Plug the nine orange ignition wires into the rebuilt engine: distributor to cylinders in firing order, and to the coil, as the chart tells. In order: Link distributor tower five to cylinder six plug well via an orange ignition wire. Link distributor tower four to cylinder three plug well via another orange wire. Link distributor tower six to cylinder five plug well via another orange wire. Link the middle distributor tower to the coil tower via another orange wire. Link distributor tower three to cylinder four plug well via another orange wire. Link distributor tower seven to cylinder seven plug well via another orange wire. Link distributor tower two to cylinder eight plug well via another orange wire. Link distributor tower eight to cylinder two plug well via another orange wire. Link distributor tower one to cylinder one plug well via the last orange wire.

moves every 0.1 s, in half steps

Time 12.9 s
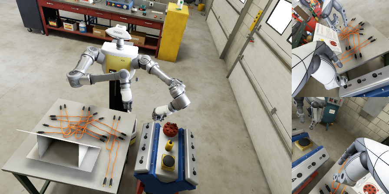C542 R500719460517598503514501401015t515529634i516572636m507547581r489544571e401694494 L548719440502600504600498500015t515471634i517428635m507453580r489456572e585701513

B495508487
L497498505 B490517473
B485526458
B480533446
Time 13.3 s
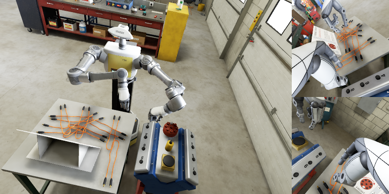C542 R494719462518598502505501400015t515529634i516572636m507547581r489544571e400693502 L540719438503600504600498490015t515471634i517428635m507453580r489456572e584701509

B477539436
B475544429
B474547424
B473548423
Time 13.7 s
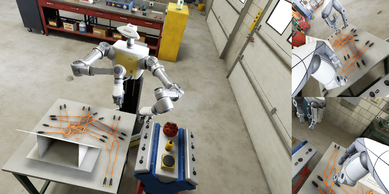C542 R482719468518598498484501401015t515529634i516572636m507547581r489544571e397694526 L522719435503600503595498470015t515471634i517428635m507453580r489456572e580701496

B474547425
B476543431
B479538439
B482531450
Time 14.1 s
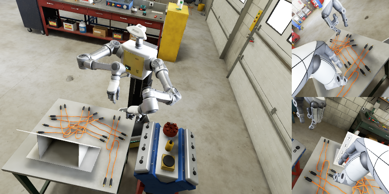C542 R473719475517598495467501405015t515529634i516572636m507547581r489544571e400694550 L507719436504600502589498454015t515471634i517428635m507453580r489456572e572701484

B486523463
B491514477
L497496505498500501500
hold
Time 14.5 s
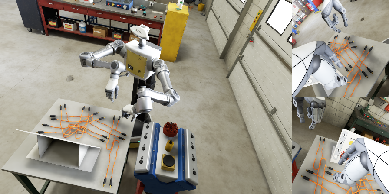C542 R470719478517598494460501408015t515529634i516572636m507547581r489544571e402694559 L500719436504600501585497447015t515471634i517428635m507453580r489456572e569701480

hold
hold
hold
R505510503
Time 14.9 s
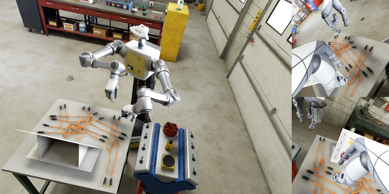C542 R470719478517598494460501408015t515529634i516572636m507547581r489544571e403694558 L500719436504600501585497448015t515471634i517428635m507453580r489456572e570701480

R504528499
R503556495
R506578492
R508592492
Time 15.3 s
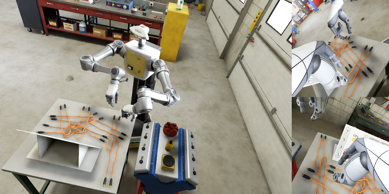C542 R471732476517598494460501408015t515529634i516572636m507547581r489544571e403701558 L500719436504600501585497448015t515471634i517428635m507453580r489456572e570701480

R510596491
R512596491e512556499
R512596491e516554498
R510596489e516556500
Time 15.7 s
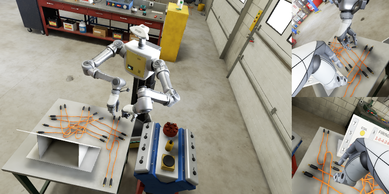C542 R473753474516598494460501408015t515529634i516572636m507547581r489544571e406712557 L500719436504600501585497448015t515471634i517428635m507453580r489456572e570701480

R510598491e519560501
R510598491e519558503
R510596491
R510592491
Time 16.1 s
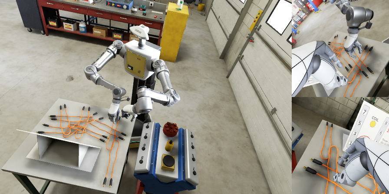C542 R476773471516598494461501408015t515529634i516572636m507547581r489544571e410724558 L500719436504600501585497448015t515471634i517428635m507453580r489456572e570701480

R510586491
R507566494
R503542497
R500518500
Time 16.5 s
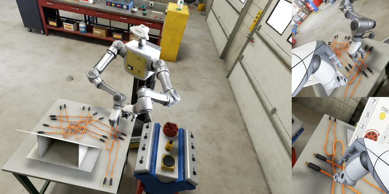C542 R477786469516598494460501408015t515529634i516572636m507547581r489544571e414733559 L500719436504600501585497448015t515471634i517428635m507453580r489456572e570701480

Re503496497
hold
hold
R508502500
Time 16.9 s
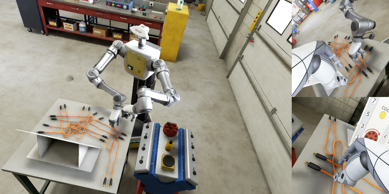C542 R477786469516598494460501408015t515529634i516572636m507547581r489544571e414732559 L500719436504600501585497448015t515471634i517428635m507453580r489456572e570701480

R517506495
R530516488
R539524484
R549528481501502502500
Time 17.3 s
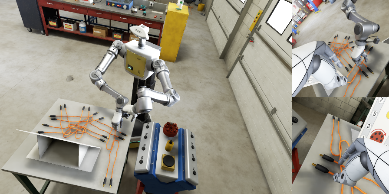C542 R484791466517598494460501408015t515529634i516572636m507547581r489544571e420734557 L500719436504600501585497448015t515471634i517428635m507453580r489456572e570701480

R547530484
R538532488
R527532493
R514528496
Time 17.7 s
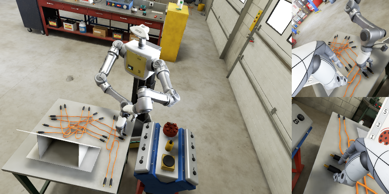C542 R492798463516599495460501409015t515529634i516572636m507547581r489544571e431738554 L500719436504600501585497448015t515471634i517428635m507453580r489456572e570701480

R506524500e516508498
R502516501
R499508502
hold
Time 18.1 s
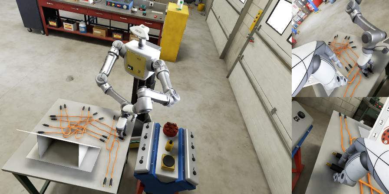C542 R492801463516599494460501409015t515529634i516572635m507547581r489544571e433739554 L500719436504600501585498448015t515471634i517428635m507453580r489456572e570701480

hold
hold
hold
R499498502
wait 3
Rt501502500i500499500
Rt501505500i500495500
hold
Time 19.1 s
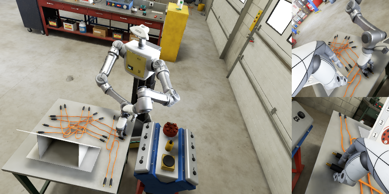C542 R492801463516599494460501409013t515530634i516571636m507547581r489544571e433739554 L500719436504600501585498448015t515471634i517428635m507453580r489456572e570701480

Rt500504500i500494500
Rt501504500i501494500
Ri501494500
Rt501504500i501494500
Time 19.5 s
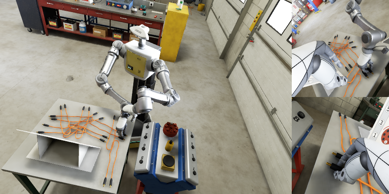C542 R492801463516599494460501409005t516535634i517565636m507547581r489544571e433739554 L500719436504600501585497448015t515471634i517428635m507453580r489456572e570701480

Rt500506498i501492497m500500499
Rt502519493i504479491m500500497r500500497
Rt503531486i506469484m500500496
Rt504534484i506468483r500500497
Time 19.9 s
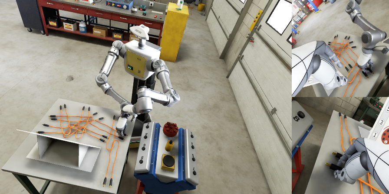C542 R492801463516599494459501409001t516537633i519561635m507547578r489544569e433739554 L500719436504600501585498448015t515471634i517428635m507453580r489456572e570701480

Rt504533485i505468483m500500497r500500497
Rt503531485m500500497r500500497
Rt503527488i506472485m500500497r500500497
Rt502520493i504479491m500500497r500501497
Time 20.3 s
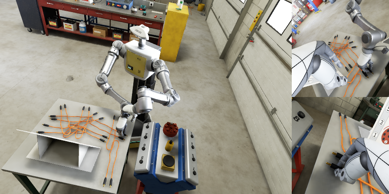C542 R492801463516599494460501409000t517540633i517560635m507547574r489544565e433739554 L500719436504600501585497448015t515471634i517428635m507453580r489456572e570701480

Rt500511497i502486495m500500497r500501497
Rt500512497m500500497r500501497
Rt501512496m500500497r500501497
Rt501514495m500500497
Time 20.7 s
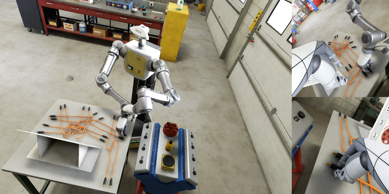C542 R492801463516599494460501409000t516538634i517561635m507548571r489545562e433739554 L500719436504600501585498448015t515471634i517428635m507453580r489456572e570701480

R499492504t501514495m500500497r500501499
R499484504t501514495m500501498r500501499
R499470504t501514495
R501460502t501514495m500501499
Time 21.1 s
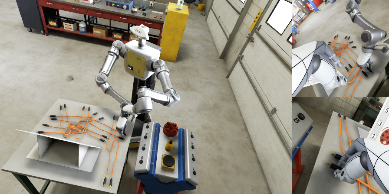C542 R492798463516599494459501409001t517538633i517561635m507548568r489546560e432738554 L500719436504600501585498448015t515471634i517428635m507453580r489456572e570701480

R501462504t501514495
R501472504t501514495
R501482502t501514495
Rt501514495
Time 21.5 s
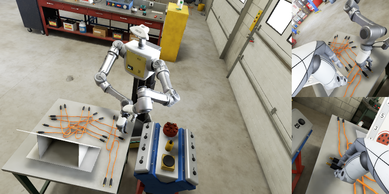C542 R492792463516599494460501409001t517538633i517561635m507549568r489546560e431735553 L500719436504600501585498448015t515471634i517428635m507453580r489456572e570701480

Rt501514495
R499498504t501514495
Rt501514495
R500500506t501514495
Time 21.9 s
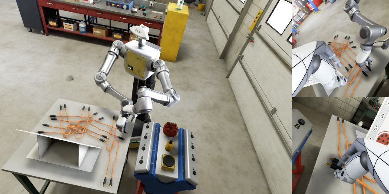C542 R492792463516599494460501409001t517538633i517561635m507549568r489546560e431735553 L500719436504600501585498448015t515471634i517428635m507453580r489456572e570701480

R502502508t501514495
R505506513t501514495
R508512523t501513495
R509518529t501513495e498512507
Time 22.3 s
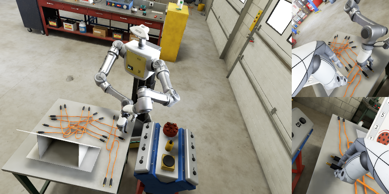C542 R493794465516599494460501409001t517538633i517561635m507549568r489546560e430737554 L500719436504600501585498448015t515471634i517428635m507453580r489456572e570701480

R511520528t501513496e500512506
R508520525t501513496e503514505
R506520517t501513496e505514505 L499498504
R503516510t501514496
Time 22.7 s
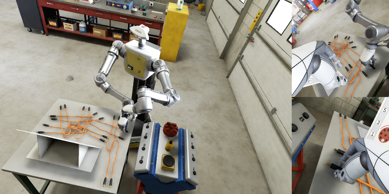C542 R495798470516599494460501409001t517538633i517561635m507549568r489546560e430740556 L500719436504600501585498448015t515471634i517428635m507453580r489456572e570701480

R501512504t501514495
R499506502t501514495
Rt501514495
R499498504t501513496
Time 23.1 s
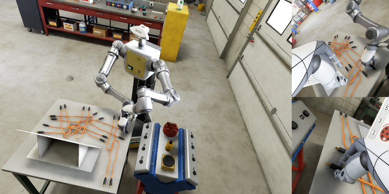C542 R495800470516599494460501409001t517538633i517561635m507549568r489546560e430741556 L500719436504600501585498448015t515471634i517428635m507453580r489456572e570702480

Rt501513496
Rt501513496
Rt500508498i501491497
Rt500502500i500499500
Rt500500499i500501500
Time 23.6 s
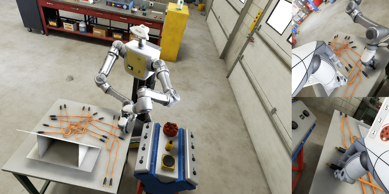C542 R495800470516599494460501409002t516537634i517562635m507549568r489546560e430741556 L500719436504600501585498448015t515471634i517428635m507453580r489456572e570702480

Rt500500499
Rt500500499i500500499
Rt500499500i500500499
Rt499497500i499503499
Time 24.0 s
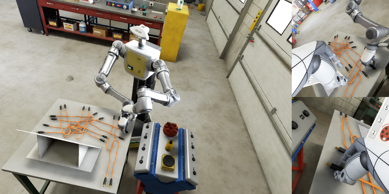C542 R495800470516599494460501409005t516535633i517563635m507549568r489546560e430741556 L500719436504600501585498448015t515471634i517428635m507453580r489456572e570702480

Rt499492501i499510500m500500502r500498504
Rt498491500i499510500m500498507r500497507
Rt499495501i499506501m500499505r500497507
Rt500499500i500501500m500499507r500499506
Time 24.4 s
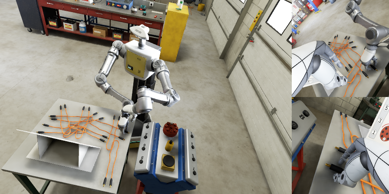C542 R495800470516599494460501409017t515527634i516573635m507547573r489543566e430741556 L500719436504600501585497448015t515471634i517428635m507453580r489456572e570702480

Rt500502500m500501504r500500505
Rt500502500i500499500m499501504
Rm499500502
Rm500500502
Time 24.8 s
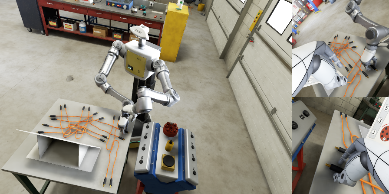C542 R495800470516599494460501409015t515529634i516573636m507547578r489543571e430741556 L500719436504600501585498448015t515471634i517428635m507453580r489456572e570702480

Rm500500502
Rm500500502
hold
hold
Rm500500501
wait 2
R495492505
R487486507
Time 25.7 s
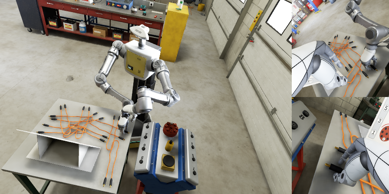C542 R494800470516599494460501409015t515529634i516573636m507547580r489543571e430741556 L500719436504600501585498448015t515471634i517428635m507453580r489456572e570702480

R476476512
R469468516
R464460520
R462460520e457478509
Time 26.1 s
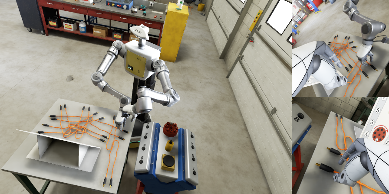C542 R488793473516599494459501409015t515529634i516573636m507547580r489543571e423739558 L500719436504600502585498448015t515471634i517428635m507453580r489456572e570702480

R461462518499500498500e459478509
R465464517
R472472513
R484480510
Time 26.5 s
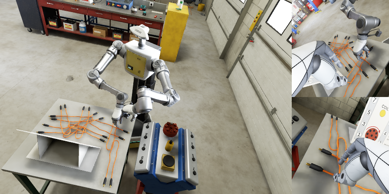C542 R481787476517598493459501409015t515529634i516573636m507547580r489543571e414735560 L500719437504600501585498448015t515471634i517428635m507453580r489456572e570701480

R491490506
hold
R499498502
hold
R501498502
